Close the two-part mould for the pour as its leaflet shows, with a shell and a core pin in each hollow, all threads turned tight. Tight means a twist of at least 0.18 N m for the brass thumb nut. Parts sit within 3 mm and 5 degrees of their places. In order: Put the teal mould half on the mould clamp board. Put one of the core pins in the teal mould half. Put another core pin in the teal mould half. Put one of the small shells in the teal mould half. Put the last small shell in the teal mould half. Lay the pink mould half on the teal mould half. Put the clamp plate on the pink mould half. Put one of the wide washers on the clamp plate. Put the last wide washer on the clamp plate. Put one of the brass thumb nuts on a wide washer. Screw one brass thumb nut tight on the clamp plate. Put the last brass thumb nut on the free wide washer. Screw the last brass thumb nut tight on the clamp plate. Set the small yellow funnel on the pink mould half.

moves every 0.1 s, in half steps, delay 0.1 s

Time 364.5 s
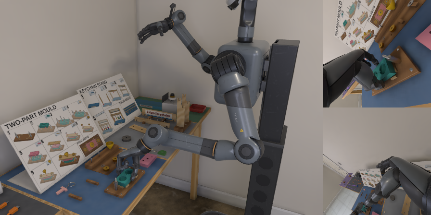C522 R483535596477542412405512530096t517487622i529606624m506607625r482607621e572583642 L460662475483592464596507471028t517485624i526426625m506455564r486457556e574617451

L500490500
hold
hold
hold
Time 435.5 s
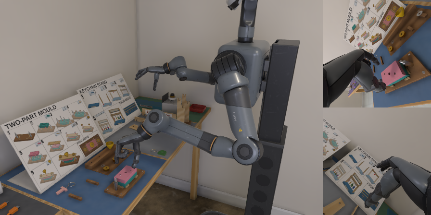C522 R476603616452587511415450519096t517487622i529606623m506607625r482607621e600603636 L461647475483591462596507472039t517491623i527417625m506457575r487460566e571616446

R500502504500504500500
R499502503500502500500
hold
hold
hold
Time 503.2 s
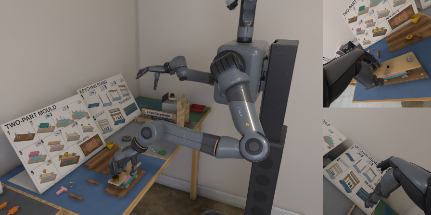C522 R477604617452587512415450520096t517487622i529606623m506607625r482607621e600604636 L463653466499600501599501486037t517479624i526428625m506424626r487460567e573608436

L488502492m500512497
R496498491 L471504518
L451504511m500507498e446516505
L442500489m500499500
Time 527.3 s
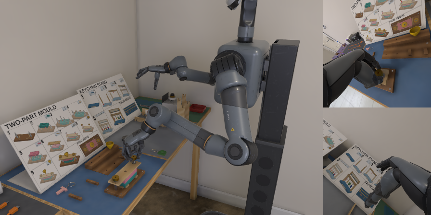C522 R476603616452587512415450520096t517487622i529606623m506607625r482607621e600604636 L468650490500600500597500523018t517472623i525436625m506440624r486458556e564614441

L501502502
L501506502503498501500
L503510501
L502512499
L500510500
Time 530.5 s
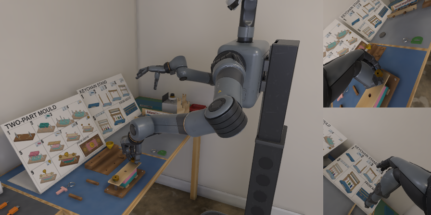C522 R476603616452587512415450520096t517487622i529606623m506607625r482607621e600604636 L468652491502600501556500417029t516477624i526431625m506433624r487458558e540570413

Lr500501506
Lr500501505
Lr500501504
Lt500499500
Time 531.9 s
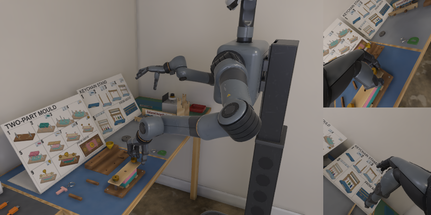C522 R476604617452587512415451520096t517487622i529606623m506607625r482607621e600604636 L476652490500600500562500421040t516478624i526427625m506417626r487460567e550573412

L502502478499490498500m500515497
R498500494 L481502475499490498500m500514497
L484504504498488501500m500511497
L488506535496486501500m500511497
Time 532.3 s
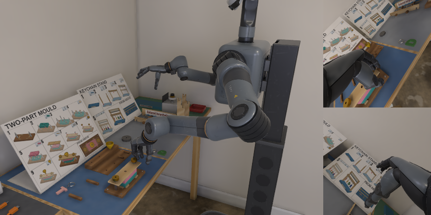C522 R477603617452587512416450520096t517487622i529606623m506607625r482607621e600604636 L479652490501600500567500426033t516478624i526428624m506429624r487460567e555577413

R493500494 L469504541498486501500m500507498
L447500528500488500500m500499500
R502500506 L457498489500490500500m500495501
L486498456500490500500m500493502
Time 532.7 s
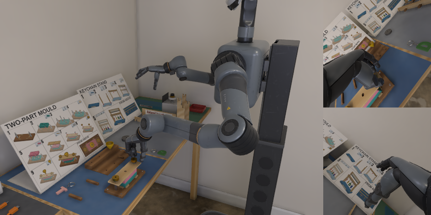C522 R476604616452587512415451520096t517487622i529606623m506607625r482607621e600604636 L470652494501600499573499432031t516478624i526428624m506433623r487460567e551585416

R504498500 L528500469500490500500
L558500498500492500500
L553502509500492500500
R502500499 L532504500499490498500m500513498
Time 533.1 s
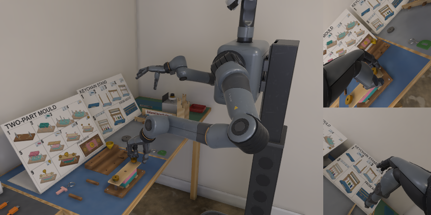C522 R476604617452587512415450520096t517487622i529606623m506607625r482607621e600604636 L477652492500600500578500437040t516478624i526428624m506416627r487460567e561586416

L508504482499490498500m500516497
R499498496 L491504473499490498500m500516496
R496498495 L487504501497488499500m500515496
R495498493 L484504530496486501500m500515496
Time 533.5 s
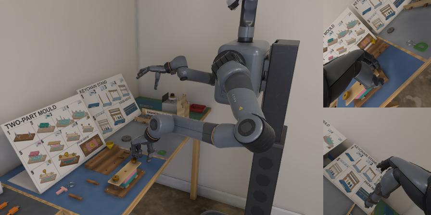C522 R477604617452587512416450520096t517487622i529606623m506607625r482607621e600604636 L478652493501600500581499441035t516478624i526428624m506426625r487460567e562588418

R496500491 L461502533498486501500m500512497
R499500496 L444500516500488500500m500502500
R502500506 L462498481500490500500m500495502
R502500506 L496498452500490500500m500492502
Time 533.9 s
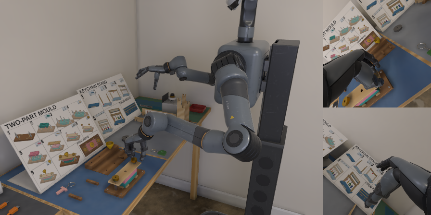C522 R476604616452587512415451520096t517487622i529606623m506607625r482607621e600604636 L470653494501600500586499449030t516478624i526428624m506435623r487460567e557595422

R504498500 L535500475501490502500
L557500514501490502500m500497501
L550502523500490500500m500504499
L532502509499490498500m500513498
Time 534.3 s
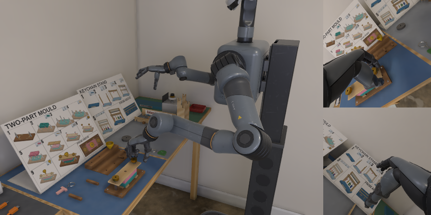C522 R476603616452587512415450520096t517487622i529606623m506607625r482607621e600604636 L476652493500600501589500455040t516478624i526427624m506415627r487460567e564595422

R502500499 L512502482499490498500m500516497
L496502469499490498500m500515497
L485504500497488499500m500512497
R496498491 L475506529496486500500m500514496
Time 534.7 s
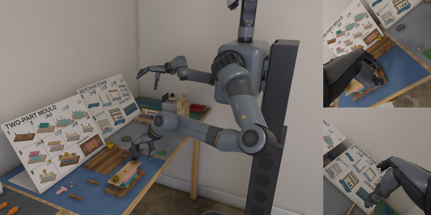C522 R477604618452587512416450520096t517487622i529606623m506607625r482607621e601604636 L478652495501600500592500461034t516478624i526428624m506428625r487460567e567598425

L456504524498486501500
L441500504500488500500m500500499
R502502506 L468498474500490500500m500494502
L507498452500490500500m500493502
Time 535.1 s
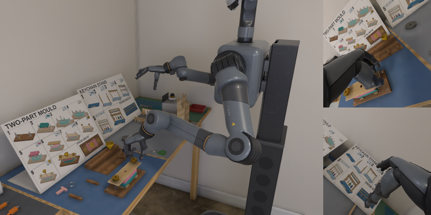C522 R476604616452587512415451520096t517487622i529606623m506607625r482607621e600604636 L469653494501600500595499469031t516478624i526428624m506434622r487460567e561604429

R504498500 L538498482500490500500m500494502
R504496499 L551500525501492502500
L544502534500492500500
L531502518499490498500m500514498
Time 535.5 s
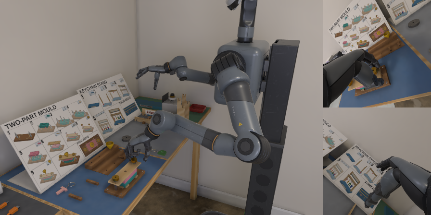C522 R476603616452587512415450520096t517487622i529606623m506607625r482607621e600604636 L475652494500600500597500475041t516478624i526427624m506415626r487460567e568604430

L516502485499490498500m500517497
L503500471500490500500m500515497
R499498492 L486502497498488501500m500511497
R496498491 L467504524496486500500
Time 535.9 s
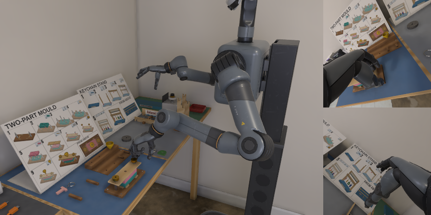C522 R477604618452587512416450520096t517487622i529606623m506607625r482607621e601604636 L477652496500600500598500481033t516478624i526428624m506430624r487460567e570606433

R494498491 L448504517499486498500m500506498e445536529
L441500492500488500500m500499500e451518513
R501502504 L475498465500490500500m500495502
L519498456500490500500m500494502
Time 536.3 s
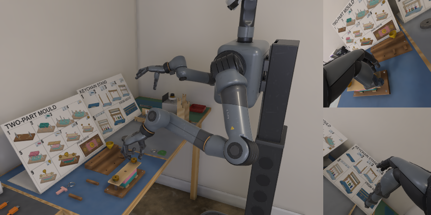C522 R476604616452587512415451520096t517487622i529606623m506607625r482607621e600604635 L468653494501600500600499491031t516478624i526428624m506434623r487460567e563610436

L544498491501490502500m500495502
R504498500 L547498535501492502500m500497500
R501500504 L535502544499492498500m500504499
L526504526499492498500m500515497
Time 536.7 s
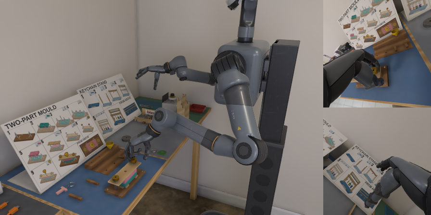C522 R476604616452587512415451520096t517487622i529606623m506607625r482607621e600604636 L475652497500600500600500498041t516478624i526427624m506415626r487460567e570611439

L519502493499490498500m500518497
L510500472499490498500m500515497
L485502495500488500500m500511497
R496498491 L462504518497486499500
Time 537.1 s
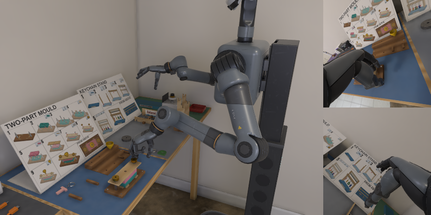C522 R477603617452587512416450520096t517487622i529606623m506607625r482607621e601604636 L476652498500600500600500504030t516478624i526428624m506435622r487460567e570613441

R494500491 L444504510499488498500m500499500e442530528
L441504483500490500500m500495502e456512509
R500502504 L482500460500490500500m500495502e503494490
L528496458500490500500m500494502
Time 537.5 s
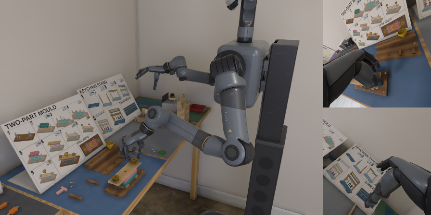C522 R476604616452587512415451520096t517487622i529606623m506607625r482607621e600604635 L467653494501600500599499512031t516478624i526428624m506433623r487460567e564616444

L545496499501490502500m500495502
L537500543501490502500m500497501
R500502504 L525504552500492500500
R501502508 L520504533499492498500i500502500m500514497
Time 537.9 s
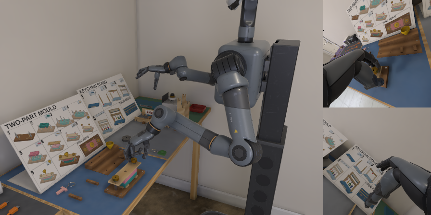C522 R476604616452587512415451520096t517487622i529606623m506607625r482607621e600604636 L473653498499600500598501520040t516478624i526427624m506415627r487460567e568617447

L520502496499490498500m500517497
R504496494 L515498472499490498500m500514497
L486500493499490498500m500510498
L458504508497486499500m500510497e448526532
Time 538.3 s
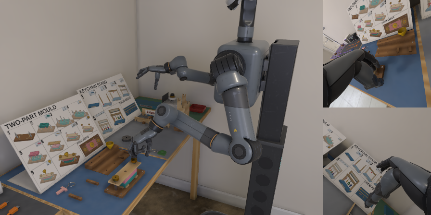C522 R477604618452587512416450520096t517487622i529606623m506607625r482607621e601604636 L475652500500600500597500523033t516478624i526428625m506429624r487460567e570617448

R497498493 L444504495500486500500m500502499e447520524
L446502468500488500500m500497501
L483502457500490500500m500494502
R503500503 L521502461500492500500m500493502
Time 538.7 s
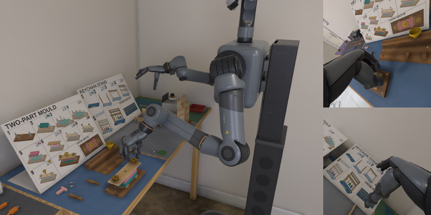C522 R476604616452587512415451520096t517487622i529606623m506607625r482607621e600604635 L465653494501600500594499534031t516478624i526428625m506433623r487460567e562620451

L525500477
R505498502
hold
hold
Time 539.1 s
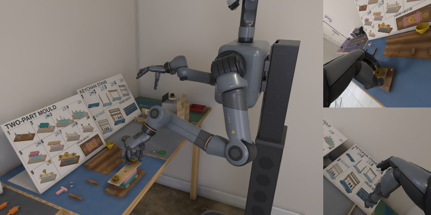C522 R477603616452587512415450520096t517487622i529606623m506607625r482607621e600604636 L468653491500600500594500535033t516478624i526428625m506428624r487460567e566619450

hold
R501498497 L502500499500498500500
L507498497
R499500498 L516494498
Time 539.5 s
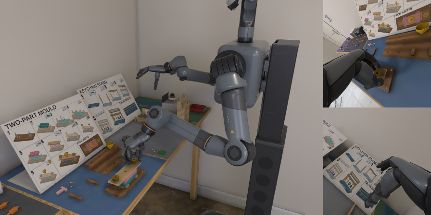C522 R477603616452587512415450520096t517487622i529606623m506607625r482607621e600604636 L469653491501600500593500536033t516478624i526428625m506428624r487460567e566619450

L520494518
L519496548
L519500557
L520502544502502499500m500510498
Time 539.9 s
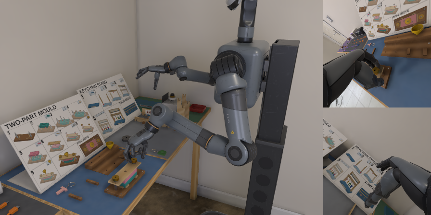C522 R476603616452587512415450520096t517487622i529606623m506607625r482607621e600604636 L472652497500600500593500536041t516478624i526428625m506414627r487460567e567621453

L522502513m500517497
L527502481m500518497e524486479
L508502477m500516496
R501496493 L475504497m500513497
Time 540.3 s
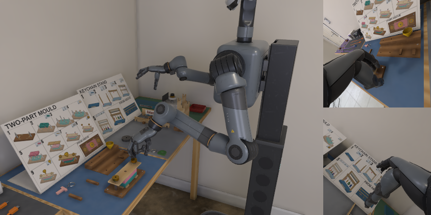C522 R477604618452587512415451520096t517487622i529606623m506607625r482607621e600604636 L475652500500600501594500533034t516478624i526428625m506427625r487460567e569620452

R498498490 L451504501
L442502478m500498501
R497502503 L469502456m500494502
R501500504 L521500455m500493502
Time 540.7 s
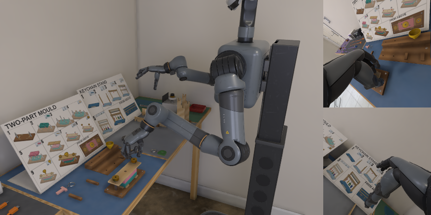C522 R476604616452587512415451520096t517487622i529606623m506607625r482607621e600604635 L465653495501600500593499536030t516478624i526428625m506436622r487460567e562621453

L547498483m500493502e544484480
L539498532m500495502e515498505
R501500504 L522502556m500500501e496510521
L515504548m500510499e496508517
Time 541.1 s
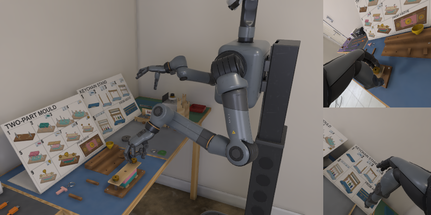C522 R476603615452587512415450519096t517487622i529606623m506607625r482607621e600604635 L472652497499600500593501536041t516478624i526427625m506413627r487460567e567620453

L520504518m500518497
L526502483m500519496
L508500477m500515496
L473502498m500511496
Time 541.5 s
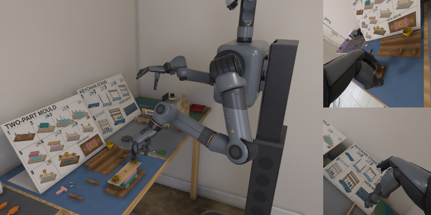C522 R477604618452587512415450520096t517487622i529606623m506607625r482607621e601604636 L475652500500600501594500534033t516478624i526428625m506430624r487460567e569619452

R496498491 L448504504m500502499
L440504479m500496501
L470504458m500492503
L522500454m500492503
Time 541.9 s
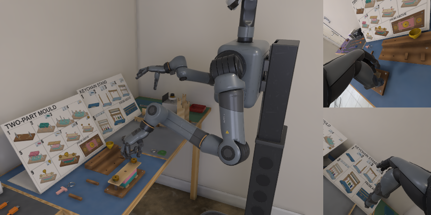C522 R476604616452587512415451520096t517487622i529606623m506607625r482607621e600604635 L465653495501600500593499536030t516478624i526428625m506434622r487460567e562621454

R506496500 L547498483m500494502e543484478
L537498533e515500505
L522500554e496510521
L517502547
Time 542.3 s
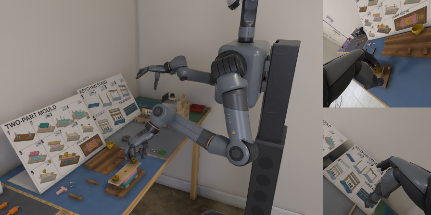C522 R476603615452587512415450519096t517487622i529606623m506607625r482607621e600604635 L472652497499600500593501536041t516478624i526427625m506413626r487460567e567620453

R502502506 L520504518m500518498
L526500483m500519497
L511500478m500517496
R503494492 L476504499m500514496
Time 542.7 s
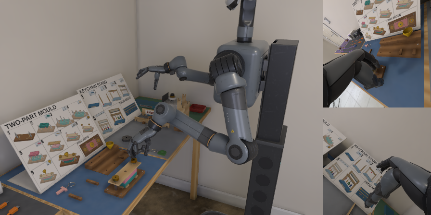C522 R477604618452587512416451520096t517487622i529606623m506607625r482607621e601604635 L474652500500600501594500533035t516478624i526428625m506426625r487460567e568620453

R498496490 L454504497m500512496
R495500493 L445502475m500503499
R498502501 L472500457m500496501
L521498457m500493502e535482469
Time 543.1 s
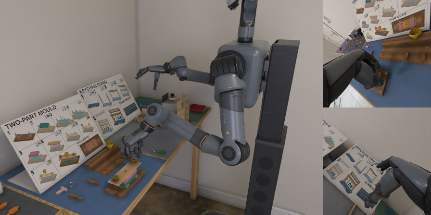C522 R476604616452587512415451520096t517487622i529606623m506607625r482607621e600604635 L466653495501600500593499535030t516478624i526428625m506436622r487460567e563621454

R505498502 L546498486m500493502e541484479
L538498534m500495502e516500508
R503500503 L522500556m500499501e496512523
L517504547m500509499
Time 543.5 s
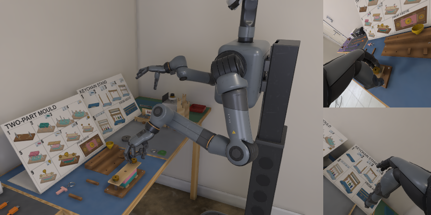C522 R476603615452587512415450519096t517487622i529606623m506607625r482607621e600604635 L472652497499600500593501536041t516478624i526427625m506413627r487460567e567620453

L520504518m500517497
L526502483m500519496
R504494494 L511502478m500517496
L476502499m500514496
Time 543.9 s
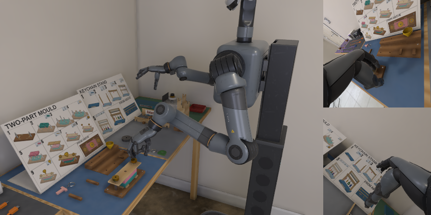C522 R477604618452587512416450520096t517487622i529606623m506607625r482607621e601604636 L474653500499600501594500533036t516478624i526428625m506425625r487460567e569620453

R498498490 L454504497m500513496
R495500493 L445502475m500504499
L472500457m500496502
R501500504 L521498457m500492503e536480471
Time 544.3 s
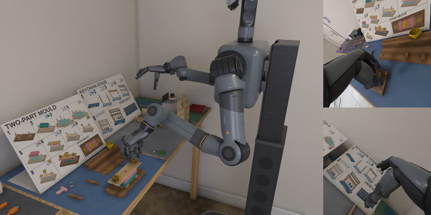C522 R476604616452587512415451520096t517487622i529606623m506607625r482607621e600604635 L466653495501600500593499535030t516478624i526428625m506436622r487460567e563621454

R507498501 L546498486m500493502e541482479
L538498534m500495501
R501500504 L522500556i500501500
R499502507 L515502548m500510498
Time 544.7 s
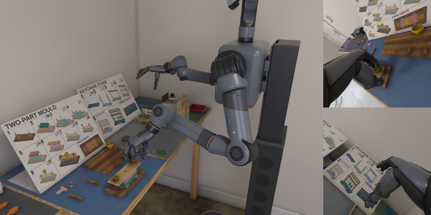C522 R476603615452587512415450519096t517487622i529606623m506607625r482607621e600604635 L472653497499600500593501536042t516478624i526427625m506413627r487460567e567620453

L520504518m500518497
L526502483m500519497
R504496494 L510500477m500515497
L473502498m500512497
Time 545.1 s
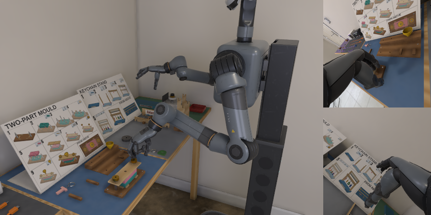C522 R477604618452587512415451520096t517487622i529606623m506607625r482607621e601604636 L475653500500600501594500534034t516478624i526428625m506428625r487460567e569620453

R496498491 L449504501
L442504478m500497501e458508502
R496502501 L465504456m500492503e486494482
L507502454m500493502e524486475
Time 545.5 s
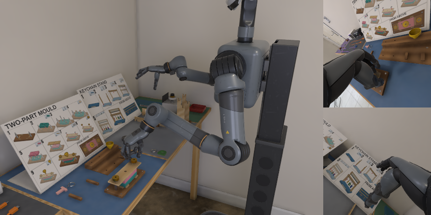C522 R476604616452587512415451520096t517487622i529606623m506607625r482607621e600604635 L465653495501600500593499536030t516478624i526428625m506435623r487460567e562621454

R506496500 L528502467m500494502e535486479
L518500486m500495501e520492490
hold
R497504503 L495500504
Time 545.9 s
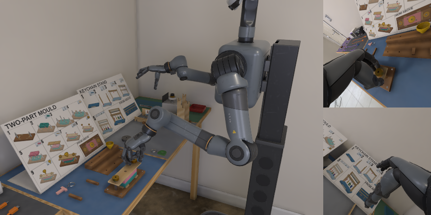C522 R477603616452587512415450520096t517487622i529606623m506607625r482607621e600604635 L469654490500600500593500536033t516478624i526428625m506428624r487460567e567619451

hold
L500500500
L500502500
L497502503
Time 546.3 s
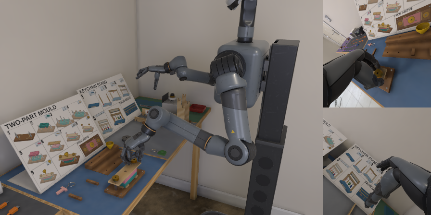C522 R477603616452587512415450520096t517487622i529606623m506607625r482607621e600604635 L468654491500600500593500536034t516478624i526428625m506428624r487460567e566619451

hold
R497500499 L498500501
hold
hold
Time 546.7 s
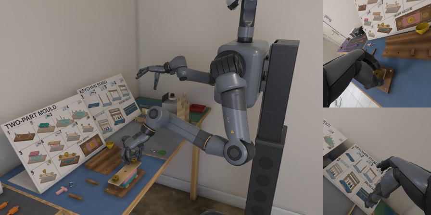C522 R476603616452587512415450520096t517487622i529606623m506607625r482607621e600604635 L468654491500600500593500536034t516478624i526428625m506428624r487460567e566620451

Lt500494500i500505500m500505500
hold
Lt500494500i500505500m500505500
Lt501500500i499505500m500505500
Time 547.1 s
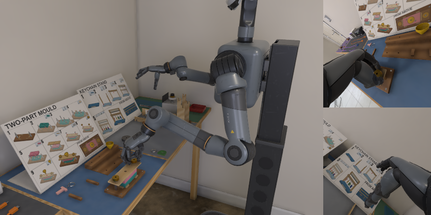C522 R476603616452587512415450520096t517487622i529606623m506607625r482607621e600604635 L468654491500600500593500536026t516474624i525432625m506432625r487460567e566620451

Li500505500m500505500
Li499505500m500505500
Li499506500m500505500
Li499506500m500499500
Lt500497499i500501499m500501499
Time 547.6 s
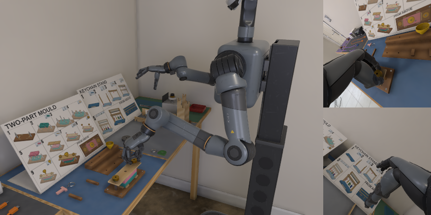C522 R476603616452587512415450520096t517487622i529606623m506607625r482607621e600604635 L468654491500600500593500536021t517475624i525440625m506437625r487460567e566620451

Lt501482495i499507497m500508496r500500499
Lt503469489i499514494m500515494r500500497
Lt503471490m500514494
Lr500500497
Lr500500497
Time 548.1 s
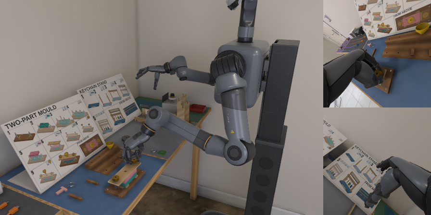C522 R476603616452587512415450520096t517487622i529606623m506607625r482607621e600604635 L468654491500600500593500536017t517472623i525440624m506438624r487460564e566620451

Lr500500497
Lr500500497
hold
L499500498500506500500r500499497
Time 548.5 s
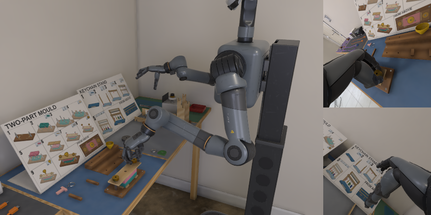C522 R476603616452587512415450520096t517487622i529606623m506607625r482607621e600604635 L468654491500600500593500536017t517472623i525440624m506438624r487460560e566620451

L500500500500514500500
L502500499500522500500t503471489i499514495m500514494r500499498
L502500499500524500500t503469488i499515494m500515493r500499498
L500500500500524500500t503468487i499516493m500516493r500499499
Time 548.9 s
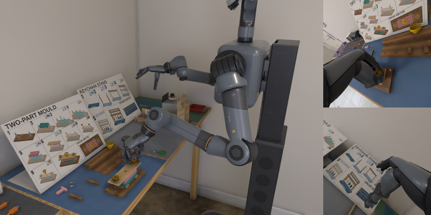C522 R476603616452587512415450520096t517487622i529606623m506607625r482607621e600604635 L468654491500600500598500522016t518472623i525440625m506438624r487459557e567617447

L500500500502524499500t503465485i498519492m500517492r500499499
L500500500502524499500t503463483m500518491
L500500500500524500500
L502498499500526500500r500499500
